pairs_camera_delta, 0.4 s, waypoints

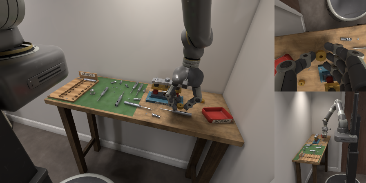R 192 54 600, -3 86 51, -89 -25 37, 27, tips 0 -24 175, 30 19 177, 0 26 179, -30 20 177. Base. Camera 1254, 2 -86 -51

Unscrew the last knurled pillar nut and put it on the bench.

position x=+16 y=+66 z=+3 rotation rx=+0.0 ry=-0.3 rz=-0.6 grip=-15 thumb thumb_x=+0 thumb_y=+5 thumb_z=-1 index index_x=+0 index_y=+0 index_z=+0 middle middle_x=+0 middle_y=-9 middle_z=-2 ring ring_x=+0 ring_y=-1 ring_z=+0 | base forward=+0 left=+0 turn_left=+0.0
